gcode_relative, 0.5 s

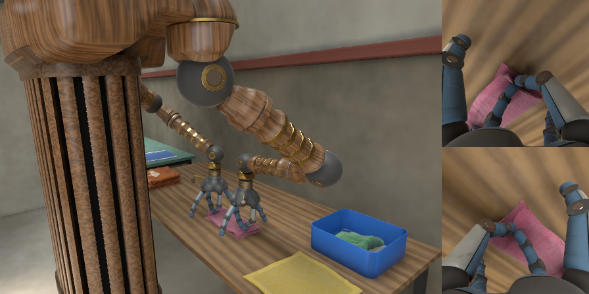R 490 81 32, -9 1 -100, 6 100 0, 1, tips 0 -11 176, 115 0 177, -1 9 175, -129 0 171. L 494 297 31, -10 0 -100, 17 99 -1, 0, tips 0 12 175, 116 0 177, -1 -8 173, -129 0 171. Base. Camera -314 -770 649, 62 76 -22, 77 -64 -4

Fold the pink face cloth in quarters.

T1 G91 G1 X-0.8 Y-7.8 Z0.5 A-0.1 B-0.1 C0.0 S21.1
T1 M100 (thumb) 0.0 -24.8 11.8
T1 M100 (index) 30.3 0.0 -19.1
T1 M100 (middle) 0.0 33.6 18.5
T1 M100 (ring) -15.4 0.0 -12.5
T2 G91 G1 X-0.9 Y9.0 Z0.2 A0.2 B-0.3 C-0.2 S24.8
T2 M100 (thumb) 0.0 24.4 11.6
T2 M100 (index) 27.2 0.0 -16.6
T2 M100 (middle) 0.1 -30.6 16.9
T2 M100 (ring) -16.8 0.0 -13.3
